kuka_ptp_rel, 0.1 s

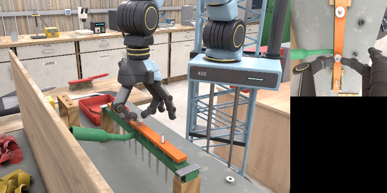R joints 20 24 6 119 -4 38 -157, 597 -144 169, 0 0 -100, -82 57 0, 14, tips 0 -22 158, 30 97 176, 0 15 160, -30 94 176. Torso joints 523. Camera 1210 144 495, -85 -38 -36, -40 92 -1

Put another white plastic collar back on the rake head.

PTP_REL {A1 -0.01, A2 0.19, A3 -0.01, A4 0.09, A5 -0.06, A6 -0.29, A7 0.05}
GRIP(0.0)
